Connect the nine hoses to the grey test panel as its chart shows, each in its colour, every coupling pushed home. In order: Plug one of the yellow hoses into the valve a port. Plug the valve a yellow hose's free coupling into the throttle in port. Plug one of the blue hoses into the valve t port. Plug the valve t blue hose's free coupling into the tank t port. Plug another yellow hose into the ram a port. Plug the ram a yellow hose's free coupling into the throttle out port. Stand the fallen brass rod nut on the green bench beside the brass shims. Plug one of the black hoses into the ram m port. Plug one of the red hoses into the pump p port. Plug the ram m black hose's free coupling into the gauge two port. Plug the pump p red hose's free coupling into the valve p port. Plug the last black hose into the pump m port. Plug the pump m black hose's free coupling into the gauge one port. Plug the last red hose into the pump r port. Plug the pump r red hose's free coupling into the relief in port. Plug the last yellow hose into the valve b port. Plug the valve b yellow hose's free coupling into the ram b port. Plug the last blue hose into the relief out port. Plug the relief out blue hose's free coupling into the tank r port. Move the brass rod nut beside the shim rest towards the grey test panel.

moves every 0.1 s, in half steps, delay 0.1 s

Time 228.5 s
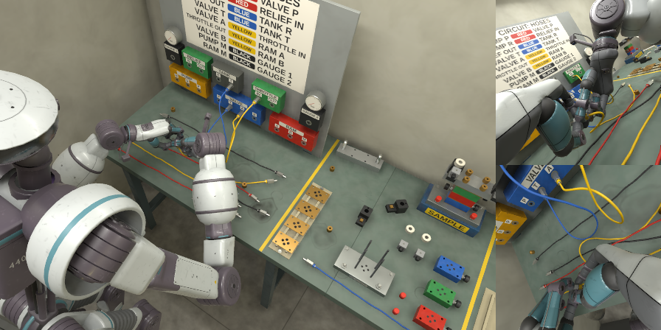C554 R438786482412533535543586528002t521541654i524574655m509554593e482794352 L437786488547585523424552462002t525458633i527428636m509444579e306804411

Rt503526491i504477491
Rm500500496
Rm500500496
Rm500500496
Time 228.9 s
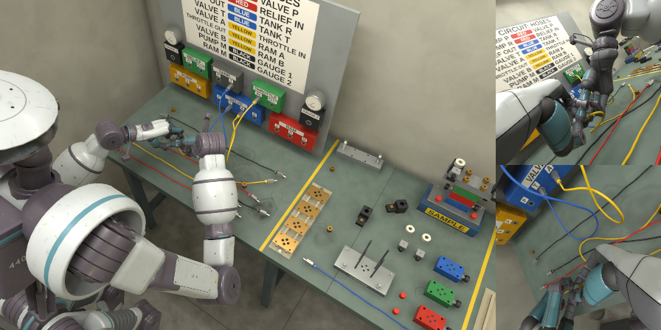C554 R438786482412533535543586528000t521543653i524573655m509554589e482794352 L437786488547585523424552462002t525458633i527428636m509444579e306804411

Rm500500496
hold
Rm500500496 Lt500492497i501508496
Lt500497499i500503499
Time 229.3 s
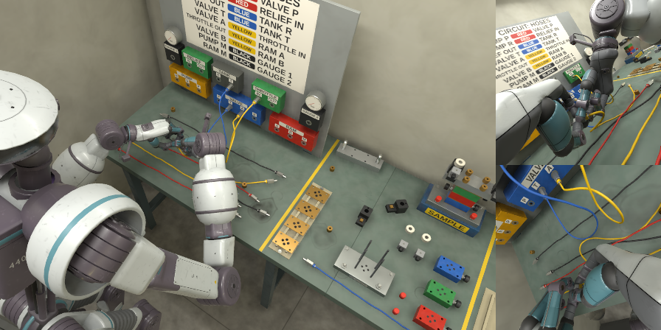C554 R438786482412533535543586528000t521543653i524573655m509554583e482794352 L437786488547585523424552462002t525458633i527428636m509444579e306804411

Rm500500497 Lt500501500i500499500
hold
Rm500501498 Lt500501500i500499500
Lt500501500i500499500
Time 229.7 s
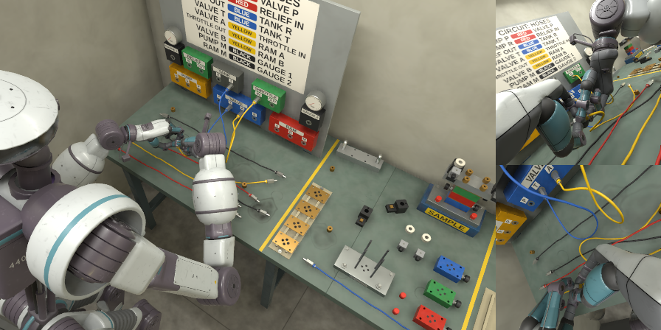C554 R438786482412533535543586528000t521544653i524573655m509554580e482794352 L437786488547585523424552462003t525460634i527427636m509444579e306804411

Lt500503500i499497500
Lt500508500i499492500m500501504
L499500504t500511500i499490499m500501508
L488492516i499491499m500502509e494496511
L475482532t500502500m500500507e482490527
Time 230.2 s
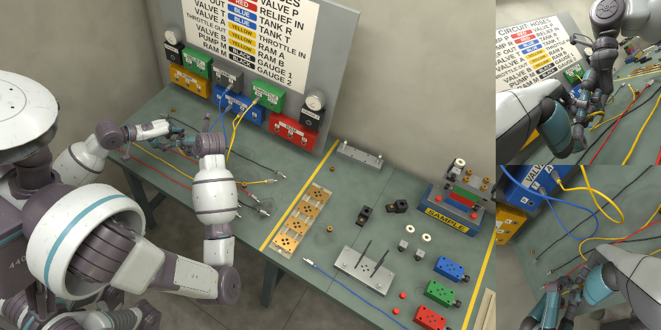C554 R438786482412533535543586528000t521544653i524573655m509555579e482794352 L437786488547585523424552462014t524467634i526420635m509445583e306804411

L461466545m500500505e471482545
L449450551m500500504e466478554
L443442548500494502500
R500496500 L444448539499486504500
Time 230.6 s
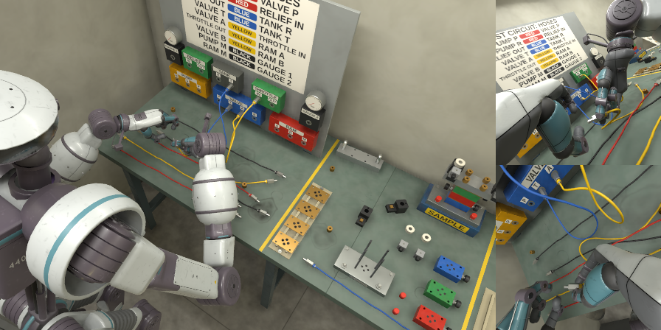C554 R438786482412533535543586528000t521544653i524573655m509555579e482794352 L429779497547585523424553462018t524469634i525415635m509446591e301801420

R501478496500508500500 L459474521497474505500
R505456493500516500500 L472504504495466505500
R512436488498526498500 L479522493495464507500
R520422485496534499500 L480524491497464509500
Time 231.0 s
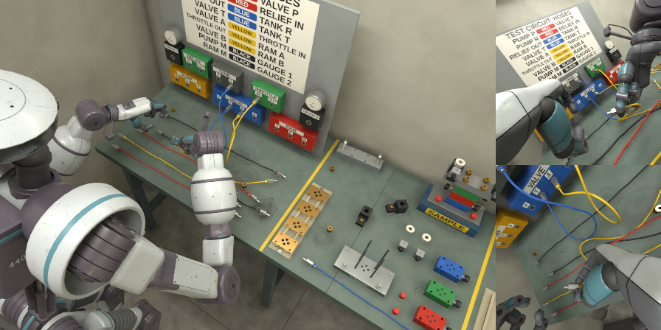C554 R439781482414533540545586525000t521544653i524573655m509555579e482794352 L419773502541587528430549448018t524469634i525415635m509446593e303802417

R535426480496536499500 L483526493497464509500
R551440478494536499500 L485526494495464507500e549518441
R575460474494536499500 L487520494497472507500e525508466
R589476472496536499500 L491512495499480504500e510504484
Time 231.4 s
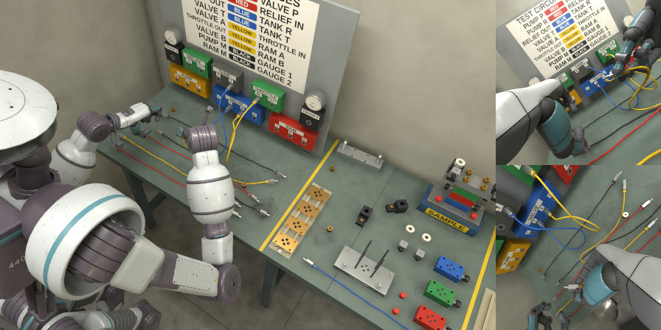C554 R447766479428536559550586510000t521544653i524573655m509555579e483793354 L414778501529590534444544430018t524469634i525415635m509446593e313806403

R597490470496534499500 L495506497e505500493
R600496470496532499500 L500502498500496502500e504500499
R603500471495530497500 Le502500502
R601502472495530497500
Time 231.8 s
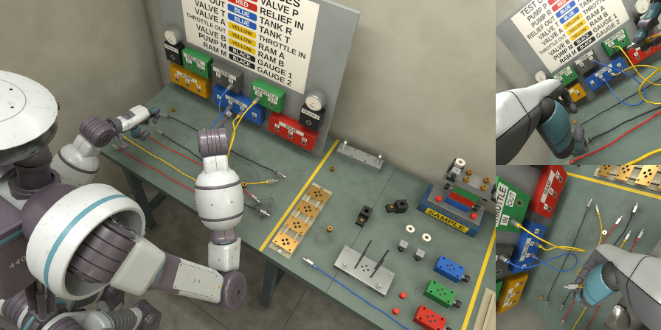C554 R468763473445538574552585494000t521544653i524573655m509555579e487792348 L413780501524590535449543425018t524469634i525415635m509446593e314807401

R599504476496532499500e520490472
R600508482496534499500e517490477
R594524495495532497500e508494487
R589542512495532497500e500500498
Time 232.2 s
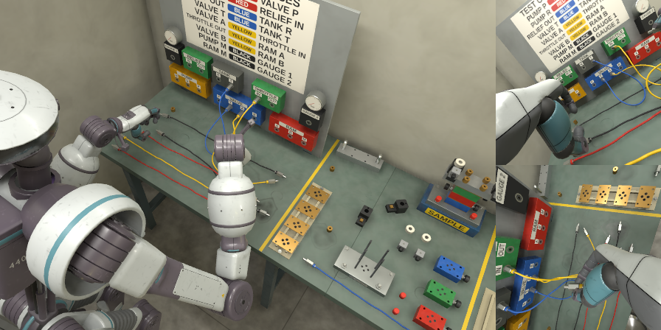C554 R491764469464542583550584480000t521544653i524573655m509555579e491790342 L413780500524590536449543425018t524469634i525415635m509446593e314807401

R576560532496530499500e491506509
R562568547496526499500
R551570555498522498500
R544568558498518498500
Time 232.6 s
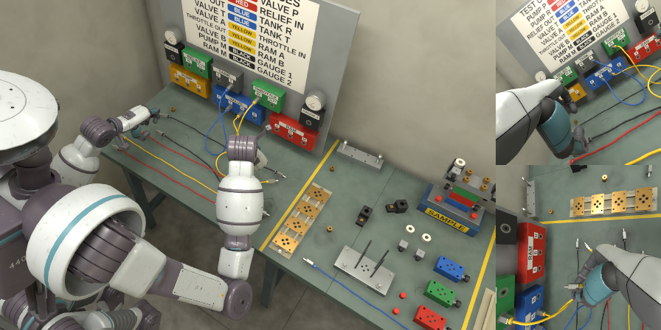C554 R508776475482545588545583467000t521544653i524573655m509555579e490791344 L413780500523590536449543425018t524469634i525415635m509446593e314807401

R542556560498514498500e493500542
R542544562500510498500e499494547
R542534560500508498500e501490546
R538526559e504488548
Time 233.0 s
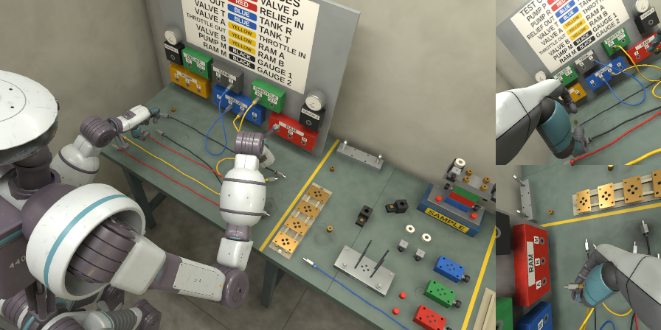C554 R518788487491546588542582461000t521544653i524573655m509555579e488791352 L413780500523590536449543425018t524469634i525415635m509446593e315807401

R531518552
R524514539
R514504522
hold
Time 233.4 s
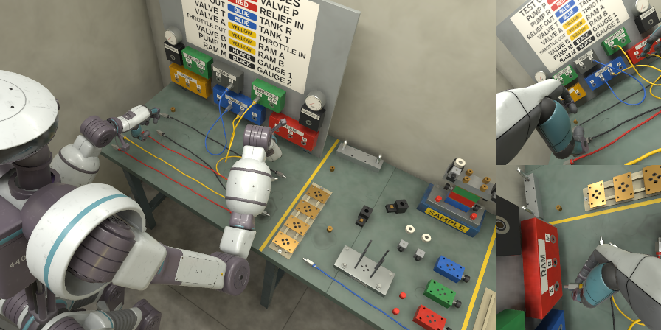C554 R525793498493546588541582460000t521544653i524573655m509555579e489789361 L413780501523590536449543425018t524469634i525415635m509446593e314807401

hold
R498500500
hold
hold
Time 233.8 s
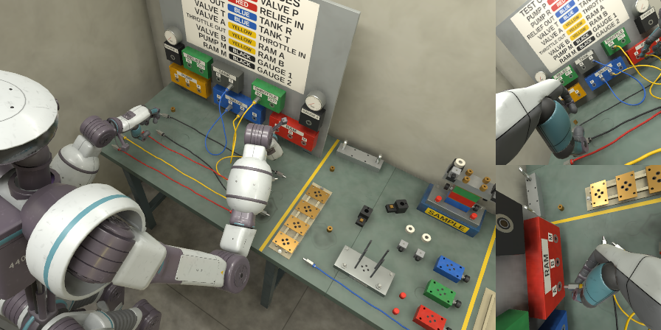C554 R526793499493546588541582460000t521544653i524573655m509555579e489788362 L413780500523590536449543425018t524469634i525415635m509446593e314807401

hold
hold
hold
R503500504498502500500
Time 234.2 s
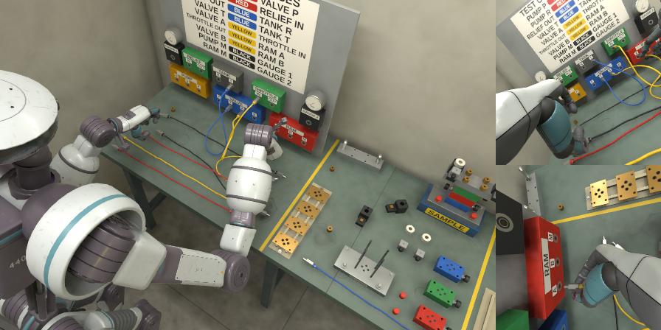C554 R526793499493546588541582460000t521544653i524573655m509555579e488788362 L413780501524590536449543425018t524469634i525415635m509446593e314807401

R505500507
R506500509
R506500509498502500500
R506498509
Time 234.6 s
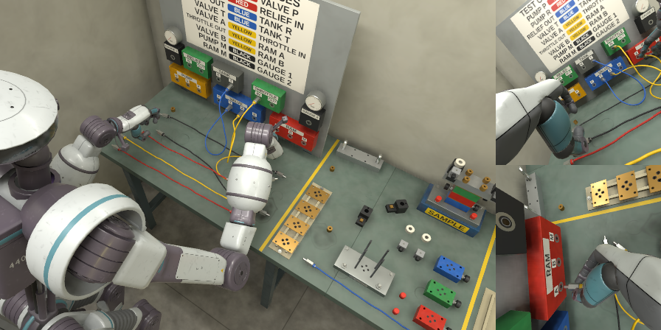C554 R526793500494547588541582459000t521544653i524573655m509555579e489788363 L413780501523590536449543425018t524469634i525415635m509446593e314807401

R508498509
R507502507
R505500507
R505498507
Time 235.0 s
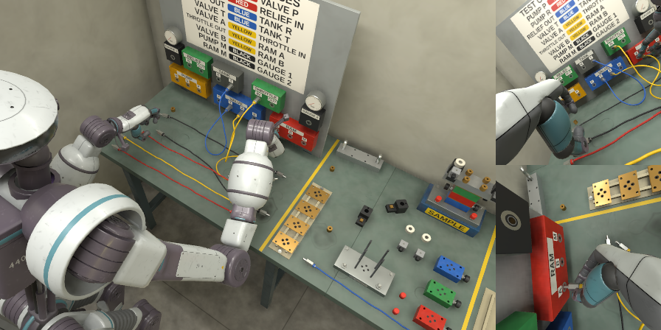C554 R528793502495548588540581458000t521544653i524573655m509555579e489787366 L413780501523590536449543425018t524469634i525415635m509446593e314807401

R505498507
R506500509
R508500511
R500502502500500500500
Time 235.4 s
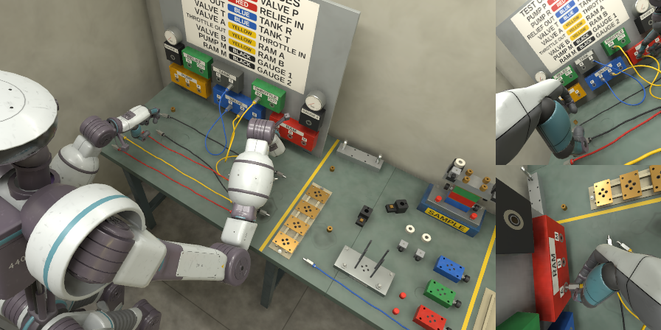C554 R529793503494548588540581458000t520544653i524574655m509555579e489786367 L413780500524590536449543425018t524469634i525415635m509446593e314807401

R498500500
hold
hold
hold
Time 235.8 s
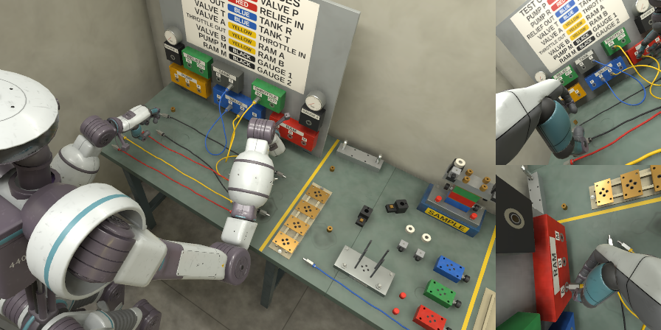C554 R529793503494548588540581458000t520544653i524574655m509555579e489787367 L413780501523590536449543425018t524469634i525415635m509446593e314807401

hold
Rt505523492i504478492m500501500
R500498500500500502500t502511497i502489497
Rt499500500i499500500m500499500
Rt499499500i499500500m500499500
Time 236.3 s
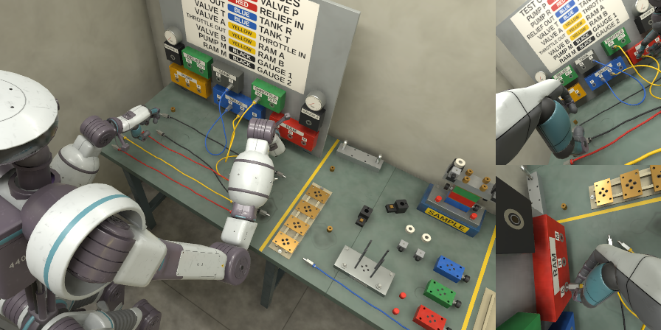C554 R529793503494548588540582458001t520544653i524574655m509556579e489787367 L413780500523590536449543425018t524469634i525415635m509446593e314807401

Rt500499500i500500499
Ri500500499
R499498496500500498500t501499500i500501500
R499490480t501495500i500505500m500500501
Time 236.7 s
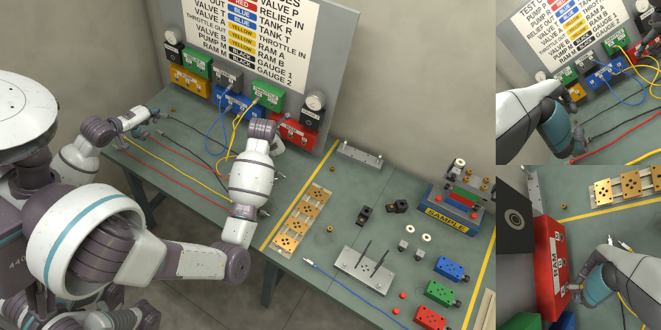C554 R529793503494548588540582458003t520542654i524576655m509555579e489786367 L413780501524590536449543425018t524469634i525415635m509446593e314807401

R500482464502502498500t501490499i499509500m500500505
R498478462509508494500t501492500m500499505
R493484469517514489500i499503500m500499509
R488488478520518485500m500500508e450538467
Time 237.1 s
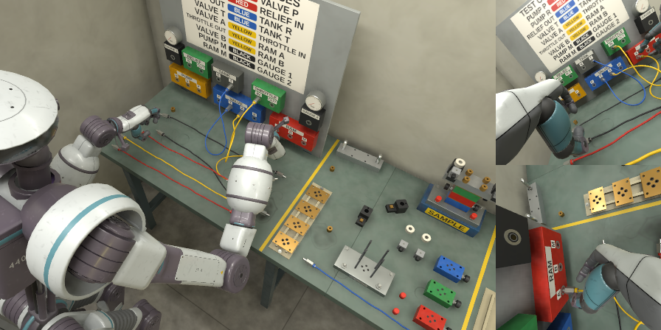C554 R529789496499544590541582460016t521533653i523585655m509554584e488788362 L413780500524590536449543425018t524469634i525415635m509446593e314807401

R487488482520520485500m500501507e426544481
R487490482520520485500i500499500m500500503e413544490
R489490483518520485500t500501500m500500502e425536486
R492494485516516487500
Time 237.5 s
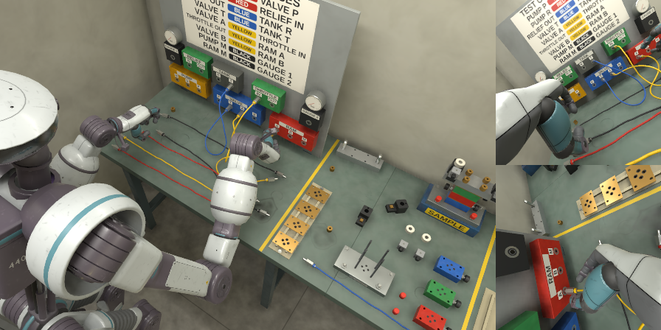C554 R527786492516530594545583466016t521532654i523584655m509554592e475797357 L413780501524590536449543425018t524469634i525415635m509446593e314807401

R494494491513512490500
R497498494
hold
R500500500502502500500
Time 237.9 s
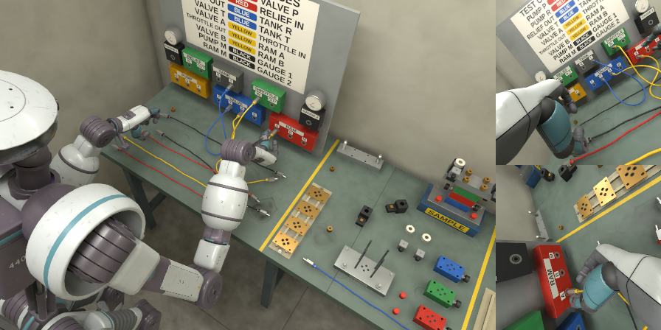C554 R526784490524523594547582468015t521533654i523583655m509554592e467800354 L413780500524590536449543425018t524469634i525415635m509446593e314807401

hold
R500500500500500500500
R500500500
Rt500495501i500507502m499500506
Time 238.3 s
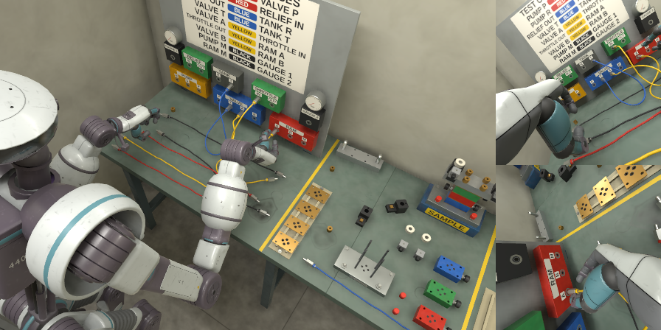C554 R526784490525522594547582468015t521533654i523583655m509554592e467801354 L413780500524590536449543425018t524469634i525415635m509446593e314807401

Rt500481502i500522502m498505525
Rt500465501i507535501m497531551
Rt500461498i507535498m499560554
Rt501472496i508523497m502568533
